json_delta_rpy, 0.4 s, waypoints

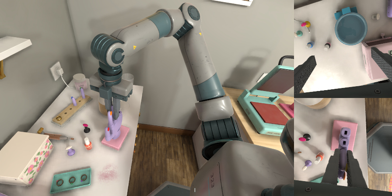R 475 -221 180, 0 0 -100, -99 13 0, 15. L 614 389 269, 0 0 -100, 0 -100 0, 128. Base. Camera 326 99 593, 7 -74 -67, -97 -20 12

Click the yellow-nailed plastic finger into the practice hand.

{"right": {"position": {"x": -0.7, "y": -1.0, "z": 2.3}, "rotation": {"roll": 0.0, "pitch": 0.1, "yaw": 0.0}, "grip": 0.30}, "left": {"position": {"x": 0.1, "y": 0.0, "z": -0.1}, "rotation": {"roll": 0.0, "pitch": -0.1, "yaw": 0.0}}, "base": {"forward": 0.0, "left": -0.1, "turn_left": 0.0}}
